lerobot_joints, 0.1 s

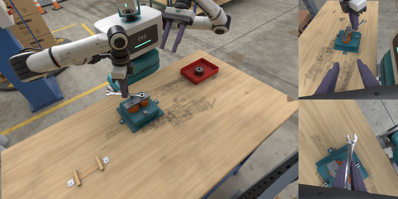R joints 129 53 -101 123 -57 101 22, 312 -229 989, -8 -9 -99, -73 68 0, 13. L joints 83 35 -31 133 -73 96 27, 296 40 1087, 18 -63 -75, -96 -28 0, 52. Torso joints 262. Camera 805 -408 1488, -58 35 -74, 60 79 -10
{"right_j1.pos": 129.2, "right_j2.pos": 53.0, "right_j3.pos": -101.2, "right_j4.pos": 123.0, "right_j5.pos": -57.0, "right_j6.pos": 101.3, "right_j7.pos": 22.2, "right_grip.pos": 10, "left_j1.pos": 83.3, "left_j2.pos": 35.1, "left_j3.pos": -31.2, "left_j4.pos": 132.8, "left_j5.pos": -73.0, "left_j6.pos": 95.9, "left_j7.pos": 26.9, "left_grip.pos": 41, "t1.pos": 262.2}

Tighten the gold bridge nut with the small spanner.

{"right_j1.pos": 129.3, "right_j2.pos": 54.1, "right_j3.pos": -101.0, "right_j4.pos": 123.9, "right_j5.pos": -57.1, "right_j6.pos": 101.2, "right_j7.pos": 22.2, "right_grip.pos": 0, "left_j1.pos": 83.4, "left_j2.pos": 35.0, "left_j3.pos": -31.2, "left_j4.pos": 132.8, "left_j5.pos": -73.0, "left_j6.pos": 95.9, "left_j7.pos": 27.0, "left_grip.pos": 41, "t1.pos": 262.1}
